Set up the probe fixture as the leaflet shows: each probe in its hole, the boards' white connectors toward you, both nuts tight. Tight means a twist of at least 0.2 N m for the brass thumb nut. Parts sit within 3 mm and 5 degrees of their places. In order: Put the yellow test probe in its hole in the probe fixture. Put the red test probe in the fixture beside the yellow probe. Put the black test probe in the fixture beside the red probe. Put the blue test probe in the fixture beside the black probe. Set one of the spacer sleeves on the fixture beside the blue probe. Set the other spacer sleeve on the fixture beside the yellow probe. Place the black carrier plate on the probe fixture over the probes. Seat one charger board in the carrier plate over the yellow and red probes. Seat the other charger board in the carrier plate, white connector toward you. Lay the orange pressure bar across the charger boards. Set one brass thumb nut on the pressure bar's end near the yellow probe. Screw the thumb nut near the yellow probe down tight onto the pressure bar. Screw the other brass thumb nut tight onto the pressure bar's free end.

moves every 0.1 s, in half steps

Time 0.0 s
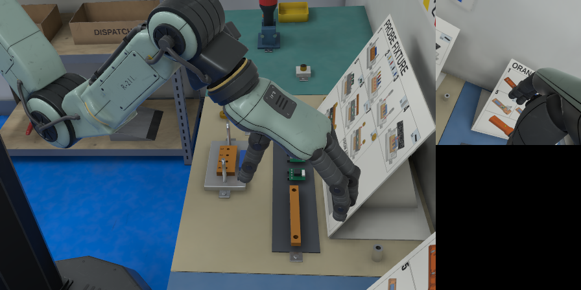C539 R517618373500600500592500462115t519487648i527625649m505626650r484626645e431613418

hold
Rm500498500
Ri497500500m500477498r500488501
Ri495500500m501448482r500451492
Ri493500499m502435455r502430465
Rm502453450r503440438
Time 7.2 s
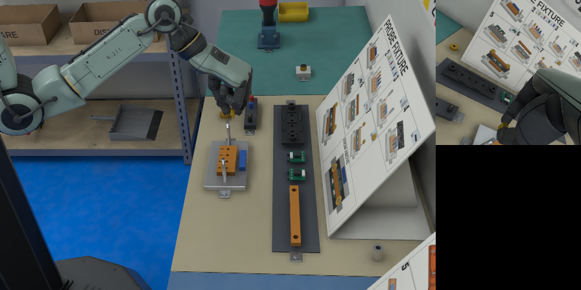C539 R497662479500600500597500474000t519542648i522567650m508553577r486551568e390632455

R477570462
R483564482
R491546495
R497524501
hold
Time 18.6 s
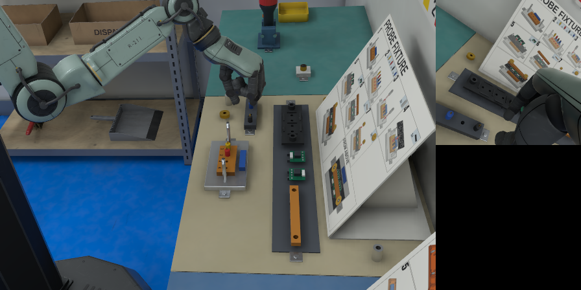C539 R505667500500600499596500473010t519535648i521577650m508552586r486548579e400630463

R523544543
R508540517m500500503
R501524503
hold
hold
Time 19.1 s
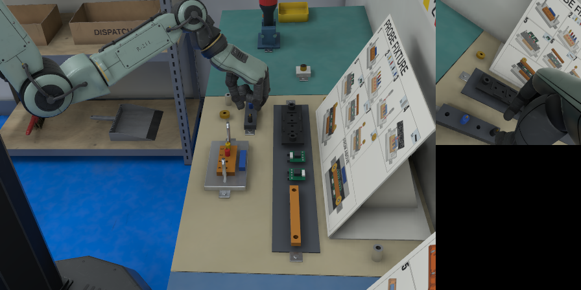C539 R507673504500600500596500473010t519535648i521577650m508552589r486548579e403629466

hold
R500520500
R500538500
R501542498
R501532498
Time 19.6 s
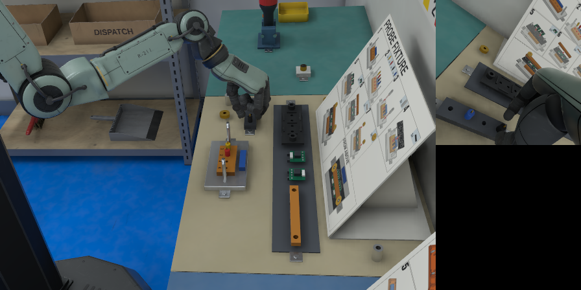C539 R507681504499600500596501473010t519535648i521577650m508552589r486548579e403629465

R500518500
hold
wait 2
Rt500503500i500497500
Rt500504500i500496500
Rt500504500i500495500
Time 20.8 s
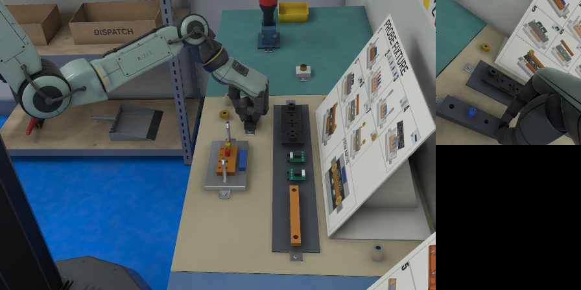C539 R507682504500600500596500473001t519541649i522569651m508552589r486548579e403630465

Rt501507497i501492497m500500497r500500497
Rt501511496i502490496m500499496r500500496
R498490499m500500496
R498472499t501511497i502490496m500500496r500500497
R498456487m500500496r500500497
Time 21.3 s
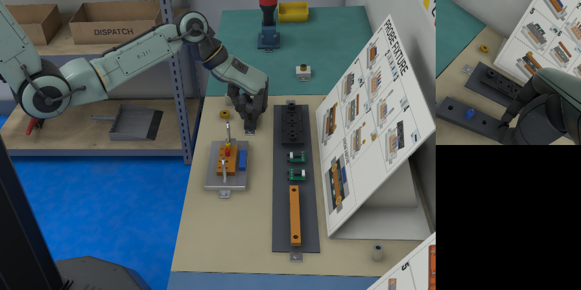C539 R507679504500600500596500473000t519543648i522568650m508552584r486548575e402630465

R495442466i501490497m500500496r500500497
R490440444m500500496r500501497
R483446428m500500496r500501497
R476458417
R470474411i502489496m500501497r500501497
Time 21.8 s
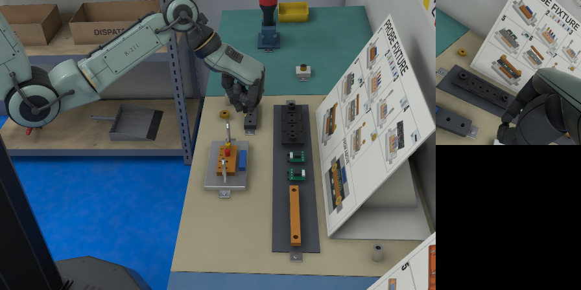C539 R504665488500600500596500473000t519543648i522568650m508552578r486549571e397631459

R467490409
R463508411
R463528423t502510497m500501499r500502499
R465546436
R472552457
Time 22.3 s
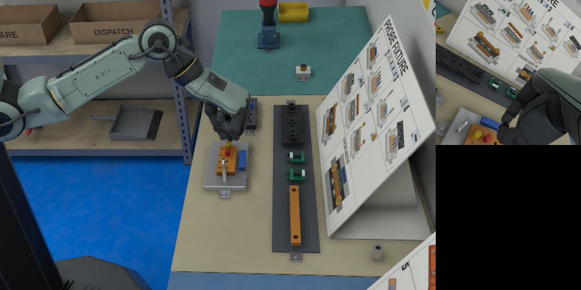C539 R494669466500600501596501473000t519543648i522568650m508554576r486552568e382633452

R486546482
R496532495
hold
hold
hold
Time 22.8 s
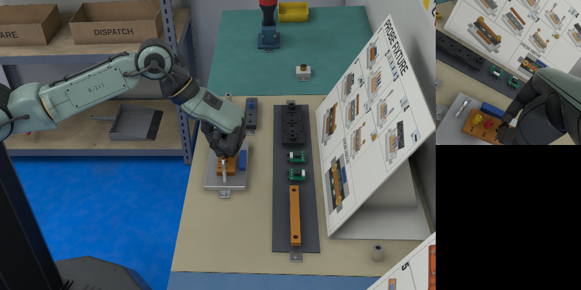C539 R492676463500600500596500473000t519543648i522568650m508554576r486552568e379633452

hold
R499500502498500496500
R498502503495500492500
R499508502497500493500
R500512500
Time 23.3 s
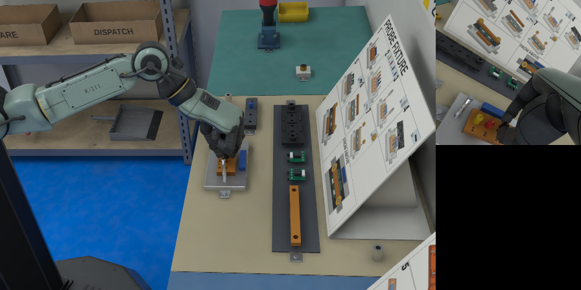C539 R492677464503600498596496473000t519543648i522568650m508554576r486552568e377633451

R500516500
R500518500
R500512500
hold
hold
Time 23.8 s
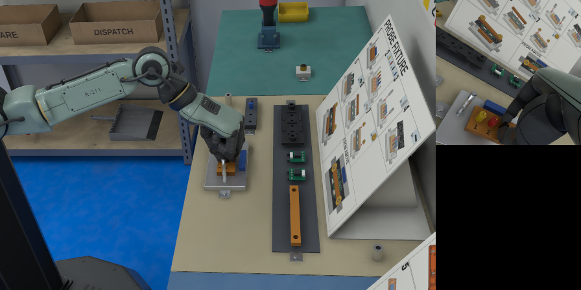C539 R492679464504600498596496473000t519543648i522568650m508554576r486552568e376633451

Rt501505499i501495499
R500502500t500499500i500499500
Ri500501500
hold
Rt500499500i500501499
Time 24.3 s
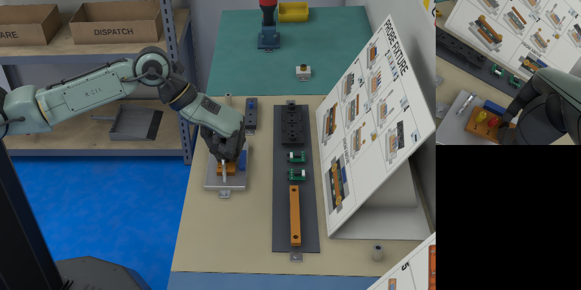C539 R492679464504600498596496473001t519542648i522570650m508554576r486552568e376633451

Rt500498500
Rt500494500i499505499m500500501r500500501
R498498499t501492501i499507500m500501504r500498505
R497482501t501491501m500498508r500497508
R500462504t500495501i499502501m499498509r500497508
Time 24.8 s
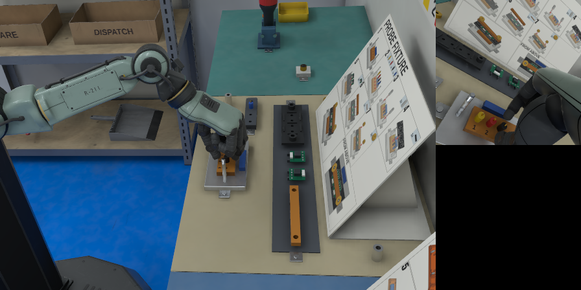C539 R492677464504600498596496473013t520534648i521577650m509553582r486549574e376633451

R505446522500496500500t500500501m499499507r500499506
R511440542502494501500t500502500r500499504
R519446564501492503500t500503500m500500503
R525458581501492503500
R528474592501492503500m500500502
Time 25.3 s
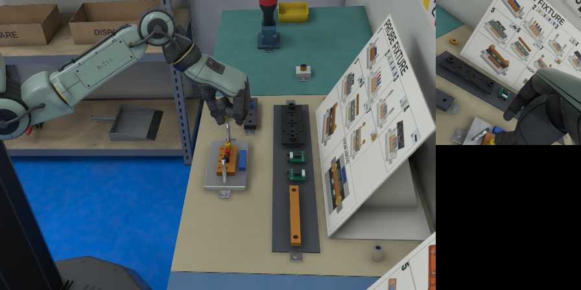C539 R496663480503600499598497479010t520536649i521577650m508552588r486548579e385633454

R530484596501492503500m500500502
R530492596502492501500
R529498593502494501500
R529508593503494502500
R530516592503492502500
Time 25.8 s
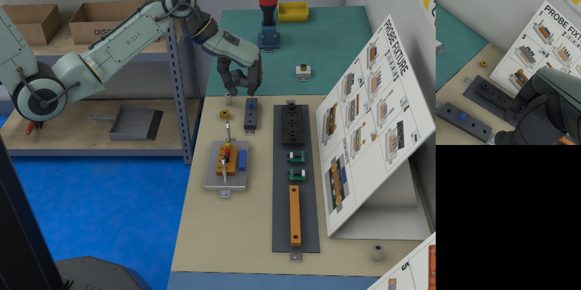C539 R504663506501600499599499485010t520536649i521577650m508552590r486548579e400630464

R528530583502492501500
R525542570502492501500
R517544541
R507538516
R501522503
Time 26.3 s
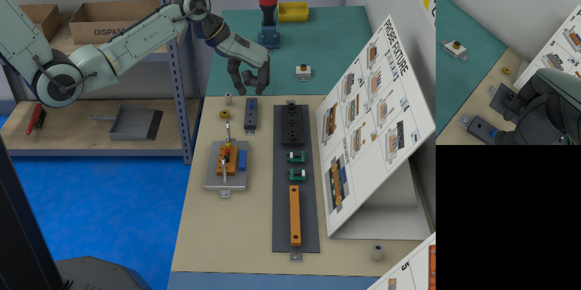C539 R509673519499600499599500490010t520536649i521577650m508552590r486548579e408627471

hold
hold
R501500498500498500500
hold
hold
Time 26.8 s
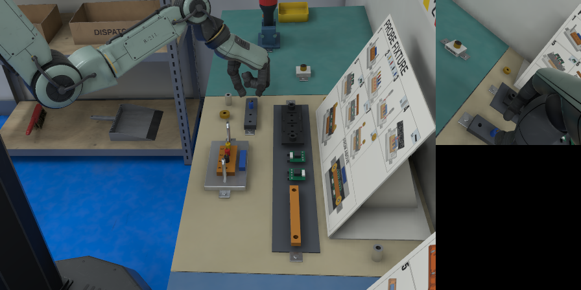C539 R509674519500600500600500491010t520536649i521577650m508552590r486548579e407627470

R498518499
R498536499
R499540497
R501532498
R500518500
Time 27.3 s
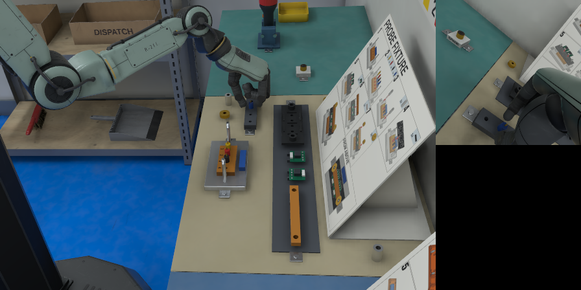C539 R509682518500600500600500491010t520536649i521577650m508552590r486548579e407628470

hold
hold
Rt500502500i501498500
Rt500505500i501494500
Rt500505500
Rt499505500i500494500
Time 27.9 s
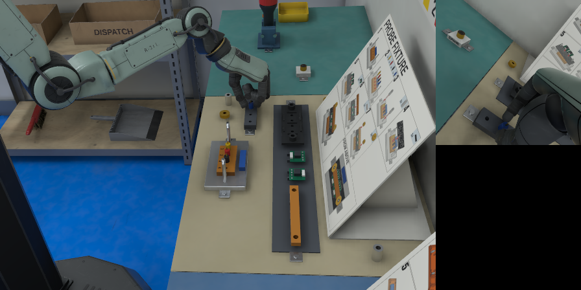C539 R509682519500600500600500491004t520539649i522572650m508552590r486548579e407628470

Rt499505500i500494500
Rt500505500i501494500
Rt501503499i501497499m500500499
R500502500t501507497i501493497m500500497r500501498
Rt501511496i501489496m500499496r500500496
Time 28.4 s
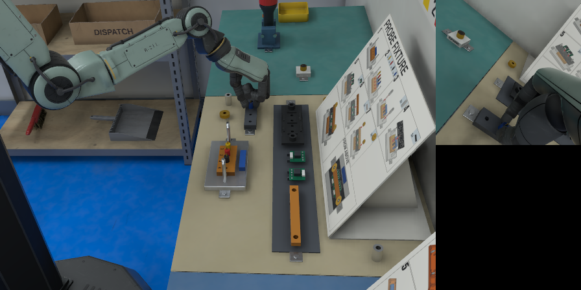C539 R509682519500600500600500491000t520542649i522569651m508552589r486548579e407628470

Rt501512496i501489496m500500496
R498496499i502488496m500500496r500500497
R499480497m500500496r500500497
R497460493500498500500m500500496r500500497
R489442472500486500500m500500496r500501497
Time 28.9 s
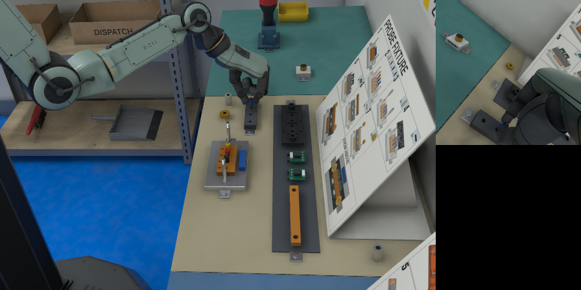C539 R508677518500600500600500491000t519543648i522568650m508552582r486548573e406628469

R480436445500474500500m500500496r500501497
R476440421500470500500
R475452407500468500500m500500497r500501497
R477466401499468502500
R477476396499470502500m500501498r500501498
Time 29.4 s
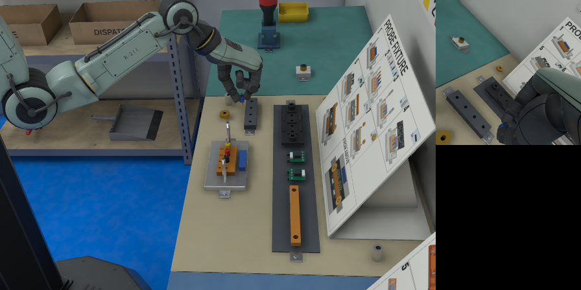C539 R502663497501600500598499519000t519543648i522568650m508552577r486550569e396631458

R476486394499472502500
R476496394500472500500m500501499r500502499
R475510395500472500500
R474524397499472502500
R475540411499472502500
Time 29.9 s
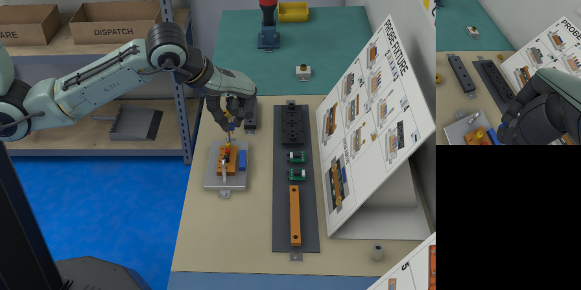C539 R496664468501600501589499545000t519543648i522568650m508554576r486552567e389633452

R474556428499474502500
R482554456497484501500
R491542480497492501500
R496524495
hold
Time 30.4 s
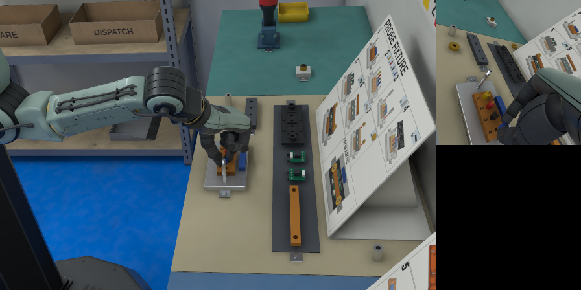C539 R492675458500600500582500557000t519543648i522568650m508554576r486552567e386633451

hold
hold
R499502502502500497500
R498504503503500492500
R499508502501500494500
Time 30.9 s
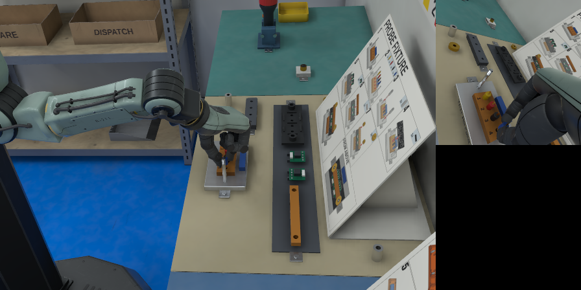C539 R491676458503600501582497557000t519543648i522568650m508554576r486552567e384633451

R500512500502500497500
R500516500
R500516500
R500510500
R500504500
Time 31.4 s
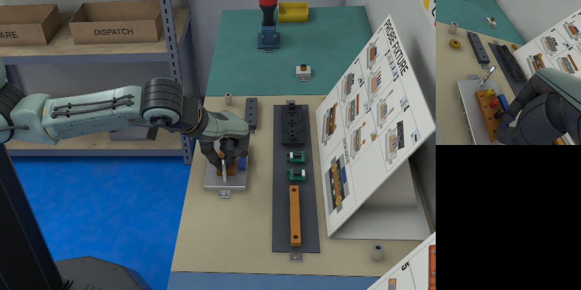C539 R492679458504600502582496557000t519543648i522568650m508554576r486552567e383633451

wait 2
R500502500t501506498i501494498
R500500500t499500500i500499500
Rt500499500i500501500
hold
Rt500499500i500501500
Rt500499500
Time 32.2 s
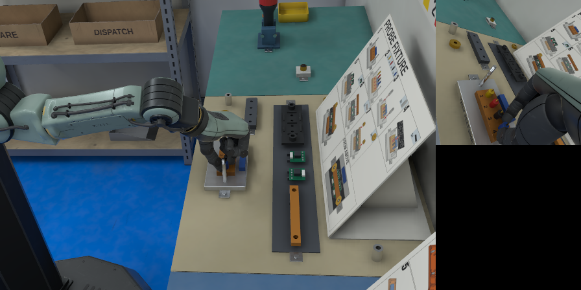C539 R492679458504600502582496557002t519541648i521570651m508554576r486552567e383633451

Rt500495500i499505500m500500501r500500501
R500498500t501490500i499510499m500501504r500498505
R498480499t501487500i499510499m500499505r500499506
R497458493500504500500t500493500i499506500m500499509r500499506
R493440477503516502500t500499500i500501500m500499505r500499506
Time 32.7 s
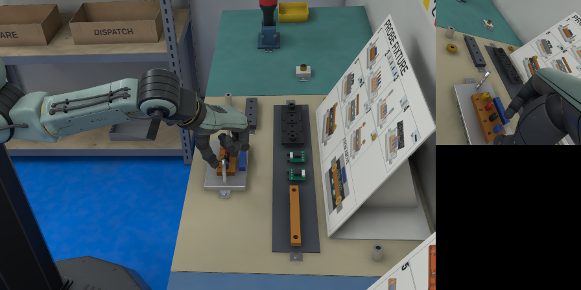C539 R491673457504600502584496554018t520530648i520581650m508553584r486551574e383633451

R492432455507528507500t500503500m500502504r500498505
R512440435509538508500i500499500m500500503r500498504
R540452421512542507500m500500503r500499503
R559466419513540506500
R568480420510538504500m500500502
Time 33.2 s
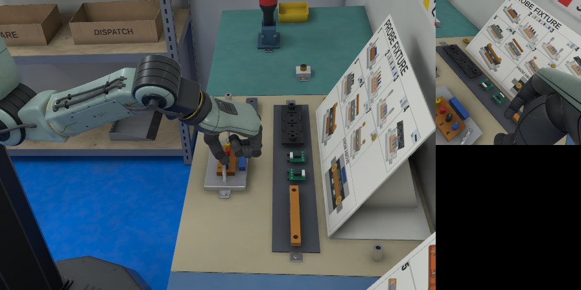C539 R500660439501599512598497521015t520532648i520580650m508553588r486548580e392632448

R573490423508538503500
R577494425508536503500
R577498428509534501500
R579504429509534501500
R581508430508534498500
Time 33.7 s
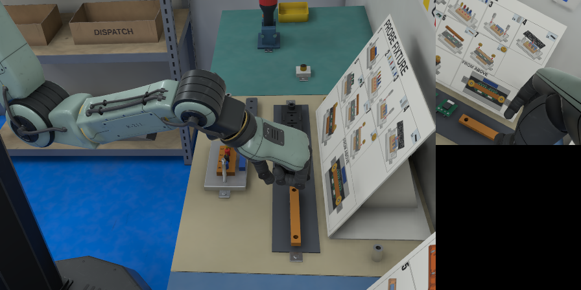C539 R521659419503598521599499488015t520532648i520580650m508553589r486548580e410627439

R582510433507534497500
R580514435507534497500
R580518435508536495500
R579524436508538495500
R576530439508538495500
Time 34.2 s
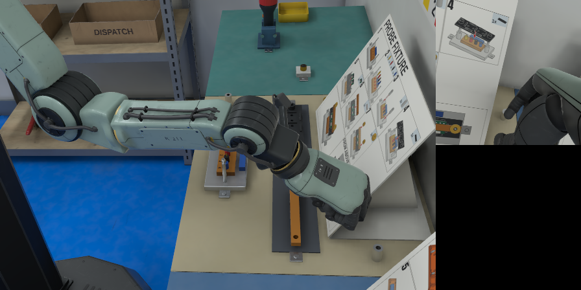C539 R543664401513595527590500456015t520532648i520580650m508553589r486548580e427619431

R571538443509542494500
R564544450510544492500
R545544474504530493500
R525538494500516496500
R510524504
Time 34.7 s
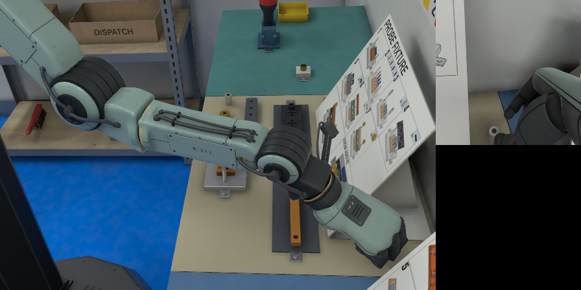C539 R556675393524593529575501434015t520532648i520580650m508553589r486548580e438610426

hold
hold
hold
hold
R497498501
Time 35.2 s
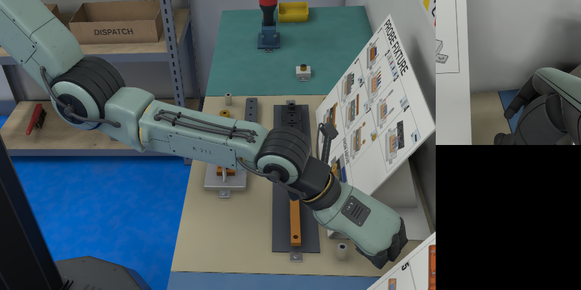C539 R556675393525593528575500434015t520532648i520580650m508553589r486548580e438611427

R482488496
R463478491499496502500
R439478500495486504500
R429488512491478506500
R452512517494482506500
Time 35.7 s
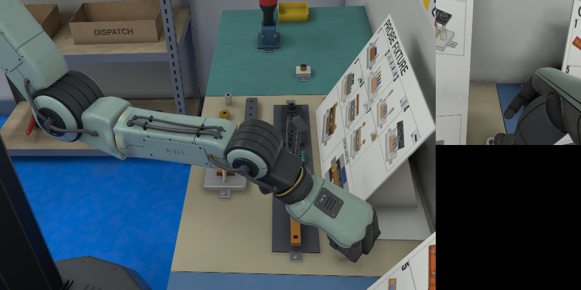C539 R543671394519595526581499442015t520532648i520580650m508553589r486548580e428618429

R484528514497490505500
R499524509
R502510504500498500500
hold
hold
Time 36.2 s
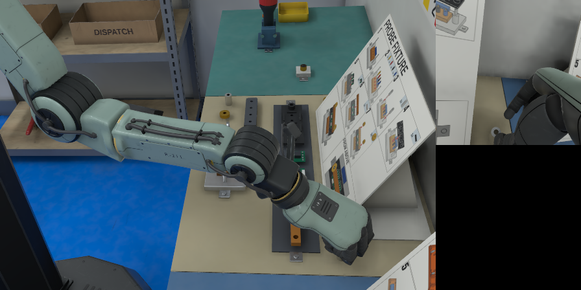C539 R542675395517595526583500445015t520532648i520580650m508553589r486548580e427619430

hold
hold
R501518506
R501536510
R503538511
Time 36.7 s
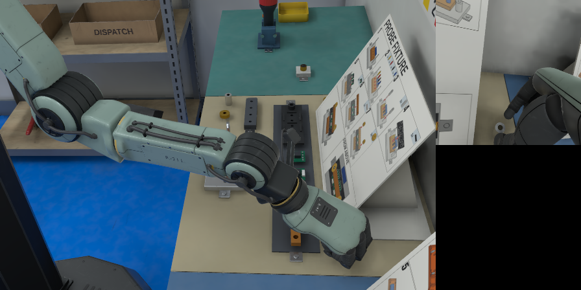C539 R542680396517595526583500445015t520532648i520580650m508553589r486548580e427619430

R504530509
R502516504
hold
R500498500
hold
Rt500501500i500498500
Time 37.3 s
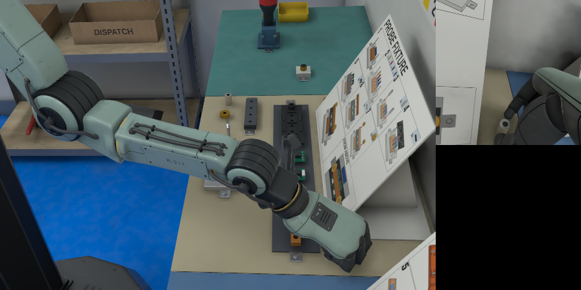C539 R543683397517595526583500445015t520532648i520580650m508553589r486548580e427619430

Rt500504500i501495500
hold
Rt499504500i500494500
Rt499503500i500495500
Rt500503500i500495500
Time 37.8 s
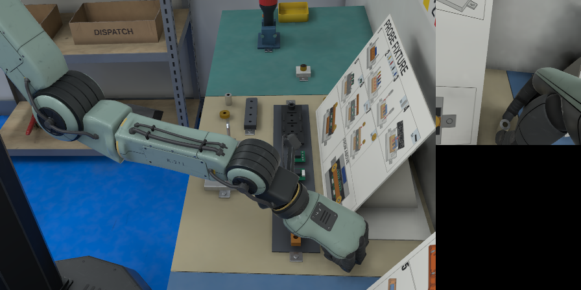C539 R543683397517595526583500445006t519538648i521572650m508553589r486548580e427619430

Rt500503500i501494500
Rt500499500i500498500
Rt501504499i501495498r500500499
Rt501509498i501492497m500500496r500500496
R500498500t502512497i502490496
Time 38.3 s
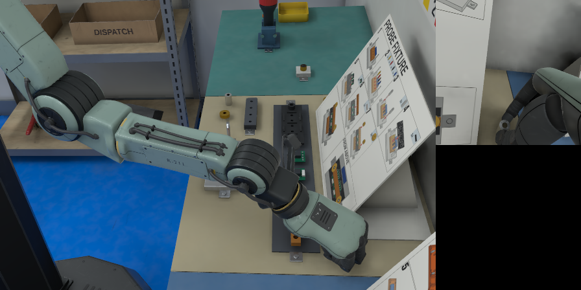C539 R543683397517595526583500445004t519538649i521570650m508553587r486549578e427619430

R496480500500498500500t501511497m500500496r500500496
R486462503500494500500t501512497i502489497m500500496r500500497
R467450519500484500500m500500496r500500497
R449448537500476500500m500500496r500500497
R440454552502472501500m500500496r500501497
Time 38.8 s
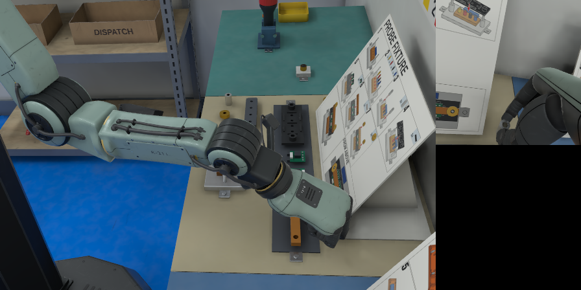C539 R534671403514595527590499456003t519539648i522570650m508553581r487549572e421622433

R436460562502470501500
R435466568502470501500t502511497m500500497r500501497
R435470570502472501500m500501497r500501497
R435472570502472501500
R434474572501470503500
